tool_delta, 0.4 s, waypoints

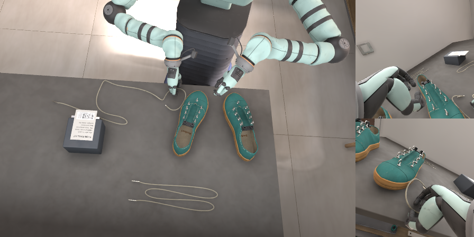R 64 1016 551, 29 95 -10, -32 0 -95, 7, tips 15 25 90, 15 53 92, 5 37 62. L 178 843 463, -50 86 -7, 31 26 92, 7, tips 14 -26 91, 15 -53 92, 6 -37 62. Base. Camera 1014, 6 92 39, 100 -6 0

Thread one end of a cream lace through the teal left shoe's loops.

R500500500500500500494t500505500i501493500m500500500 L500500500500500500501t500500500i500500500m500500499 B500500500
